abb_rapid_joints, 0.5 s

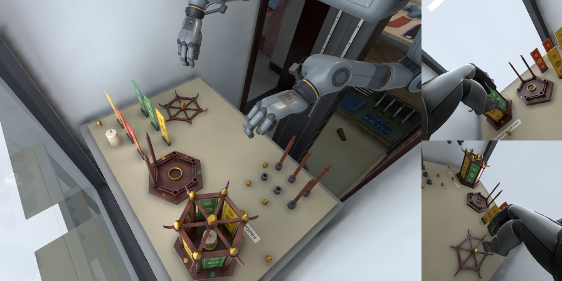R joints -20 35 -4 132 40 -67 -10, 421 -270 266, -1 1 -100, 87 50 0, 30, tips 17 24 124, 26 70 124, 6 69 124, -13 40 67. L joints -19 13 -30 125 -19 -46 26, 487 124 292, 38 -7 -92, -91 14 -39, 22, tips 17 -28 123, 25 -67 125, 6 -66 124, -13 -40 66. Torso joints 899. Base. Camera 827 353 748, -39 -47 -79, -80 60 4
T_ROB_R: MoveAbsJ [-20.1,34.8,-4.1,131.7,39.9,-67.4,-9.8], vmax, fine, tool0;
T_ROB_R: g_MoveTo 29.6;
T_ROB_R: Set_thumb [17.0,23.6,123.7];
T_ROB_R: Set_index [25.6,70.0,124.4];
T_ROB_R: Set_middle [5.6,69.5,124.1];
T_ROB_R: Set_ring [-13.1,40.3,67.1];
T_ROB_L: MoveAbsJ [-18.6,13.3,-29.9,124.5,-19.3,-45.7,25.8], vmax, fine, tool0;
T_ROB_L: g_MoveTo 22.4;
T_ROB_L: Set_thumb [16.8,-27.6,123.3];
T_ROB_L: Set_index [25.3,-66.6,124.8];
T_ROB_L: Set_middle [5.6,-66.3,124.4];
T_ROB_L: Set_ring [-13.1,-40.4,66.4];
Set_torso [899.4];
Set_base [0.0,0.0,0.0];

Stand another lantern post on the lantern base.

T_ROB_R: g_MoveTo 29.7;
T_ROB_R: Set_thumb [17.1,23.6,123.8];
T_ROB_R: Set_index [25.5,70.2,124.4];
T_ROB_R: Set_middle [5.6,69.7,124.2];
T_ROB_R: Set_ring [-13.1,40.3,67.2];
T_ROB_L: MoveAbsJ [-30.4,16.7,-31.6,133.3,-18.2,-55.2,24.9], vmax, fine, tool0;
T_ROB_L: g_MoveTo 25.6;
T_ROB_L: Set_thumb [16.8,-25.9,123.3];
T_ROB_L: Set_index [25.9,-68.3,124.8];
T_ROB_L: Set_middle [5.6,-67.8,124.4];
T_ROB_L: Set_ring [-13.4,-41.1,65.7];
